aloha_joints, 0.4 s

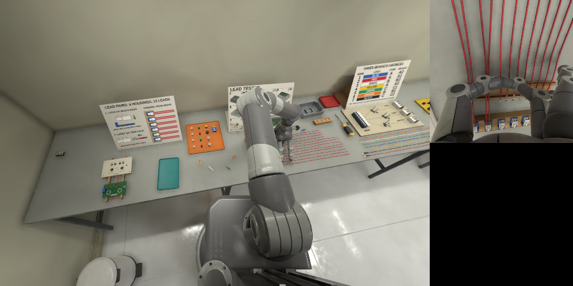R joints -7 84 -48 78 45 63 96, 587 -248 22, -15 -3 -99, -97 -20 15, 0, tips 0 -9 158, 30 116 164, 0 7 161, -30 116 164. Torso joints 912. Base. Camera 9 157 986, 53 0 -85, 1 -100 0
[-0.127, 1.462, -0.838, 1.366, 0.778, 1.102, 1.667, 0.00, 0.000, -0.009, 0.158, 0.030, 0.116, 0.164, 0.000, 0.007, 0.161, -0.030, 0.116, 0.164, 0.912, 0.000, 0.000, 0.000]

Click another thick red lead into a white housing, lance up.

[-0.221, 1.381, -0.816, 1.558, 0.919, 0.981, 1.606, 0.00, 0.000, 0.007, 0.147, 0.030, 0.104, 0.172, 0.000, -0.020, 0.141, -0.030, 0.109, 0.169, 0.912, 0.000, 0.000, 0.000]
